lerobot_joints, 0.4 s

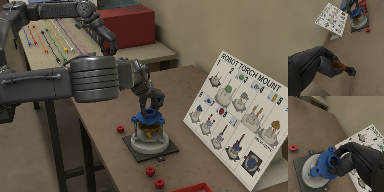R joints 108 36 -120 109 69 -38 47, 525 -60 132, 0 0 -100, 78 62 0, 34, tips 14 14 104, 20 61 105, 6 61 106, -8 36 47, -18 35 42. L joints 101 87 -97 110 104 -58 -21, 463 360 190, 0 0 -100, -76 65 0, 15, tips 13 -24 105, 18 -53 106, 4 -50 105, -10 -45 102, -23 -46 92. Torso joints 706. Base. Camera 260 -1041 715, 22 86 -46, 97 -25 -2
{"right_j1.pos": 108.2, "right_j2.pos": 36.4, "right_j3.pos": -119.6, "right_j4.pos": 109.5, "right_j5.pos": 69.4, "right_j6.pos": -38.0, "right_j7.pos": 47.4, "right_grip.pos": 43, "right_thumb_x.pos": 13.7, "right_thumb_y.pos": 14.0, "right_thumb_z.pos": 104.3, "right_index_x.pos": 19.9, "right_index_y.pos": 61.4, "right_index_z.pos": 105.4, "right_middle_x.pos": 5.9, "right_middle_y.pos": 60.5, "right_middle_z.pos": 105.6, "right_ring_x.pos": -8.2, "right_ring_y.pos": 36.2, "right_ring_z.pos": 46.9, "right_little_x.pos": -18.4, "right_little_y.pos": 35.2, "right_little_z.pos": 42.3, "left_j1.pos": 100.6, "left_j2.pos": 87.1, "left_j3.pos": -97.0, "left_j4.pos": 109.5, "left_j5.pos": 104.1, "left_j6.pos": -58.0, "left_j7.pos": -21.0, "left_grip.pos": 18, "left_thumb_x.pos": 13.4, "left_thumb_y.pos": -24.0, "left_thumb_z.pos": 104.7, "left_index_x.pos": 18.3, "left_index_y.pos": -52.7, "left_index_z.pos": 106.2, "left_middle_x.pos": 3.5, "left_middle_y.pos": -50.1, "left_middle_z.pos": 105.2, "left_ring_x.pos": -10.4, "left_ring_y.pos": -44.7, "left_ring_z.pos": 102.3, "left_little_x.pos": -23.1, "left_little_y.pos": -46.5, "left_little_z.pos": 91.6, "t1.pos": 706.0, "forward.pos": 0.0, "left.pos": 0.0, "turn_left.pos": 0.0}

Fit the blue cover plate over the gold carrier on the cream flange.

{"right_j1.pos": 107.5, "right_j2.pos": 36.5, "right_j3.pos": -120.0, "right_j4.pos": 108.6, "right_j5.pos": 71.0, "right_j6.pos": -36.3, "right_j7.pos": 43.4, "right_grip.pos": 25, "right_thumb_x.pos": 15.5, "right_thumb_y.pos": 37.1, "right_thumb_z.pos": 98.3, "right_index_x.pos": 18.4, "right_index_y.pos": 49.3, "right_index_z.pos": 102.5, "right_middle_x.pos": 5.2, "right_middle_y.pos": 49.2, "right_middle_z.pos": 101.9, "right_ring_x.pos": -8.3, "right_ring_y.pos": 36.0, "right_ring_z.pos": 47.0, "right_little_x.pos": -18.1, "right_little_y.pos": 35.2, "right_little_z.pos": 42.2, "left_j1.pos": 100.6, "left_j2.pos": 87.1, "left_j3.pos": -96.9, "left_j4.pos": 109.5, "left_j5.pos": 104.1, "left_j6.pos": -58.1, "left_j7.pos": -21.0, "left_grip.pos": 0, "left_thumb_x.pos": 15.8, "left_thumb_y.pos": -39.0, "left_thumb_z.pos": 100.5, "left_index_x.pos": 17.1, "left_index_y.pos": -39.2, "left_index_z.pos": 101.7, "left_middle_x.pos": 3.0, "left_middle_y.pos": -48.3, "left_middle_z.pos": 104.4, "left_ring_x.pos": -10.4, "left_ring_y.pos": -44.6, "left_ring_z.pos": 102.3, "left_little_x.pos": -23.0, "left_little_y.pos": -46.5, "left_little_z.pos": 91.6, "t1.pos": 706.1, "forward.pos": -0.1, "left.pos": 0.0, "turn_left.pos": 0.0}
